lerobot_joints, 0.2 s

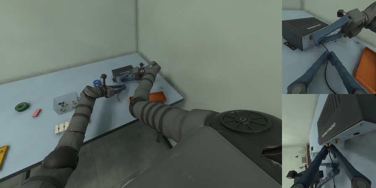R joints 54 -9 66 71 147 128 -65, 711 -292 47, 59 68 -44, -6 -51 -86, 7. L joints 46 -15 -31 45 -127 59 -71, 649 -268 27, 21 -89 -40, -95 -29 14, 0. Camera 87 -45 577, 57 -38 -73, -56 -83 0
{"right_j1.pos": 54.2, "right_j2.pos": -9.4, "right_j3.pos": 65.7, "right_j4.pos": 71.0, "right_j5.pos": 147.0, "right_j6.pos": 127.6, "right_j7.pos": -65.3, "right_grip.pos": 6, "left_j1.pos": 46.5, "left_j2.pos": -15.4, "left_j3.pos": -31.0, "left_j4.pos": 45.2, "left_j5.pos": -127.4, "left_j6.pos": 58.5, "left_j7.pos": -71.4, "left_grip.pos": 0}

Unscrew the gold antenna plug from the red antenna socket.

{"right_j1.pos": 53.0, "right_j2.pos": -13.9, "right_j3.pos": 56.2, "right_j4.pos": 79.5, "right_j5.pos": 137.3, "right_j6.pos": 122.8, "right_j7.pos": -64.9, "right_grip.pos": 5, "left_j1.pos": 46.5, "left_j2.pos": -15.4, "left_j3.pos": -31.0, "left_j4.pos": 45.2, "left_j5.pos": -127.4, "left_j6.pos": 58.6, "left_j7.pos": -71.5, "left_grip.pos": 0}
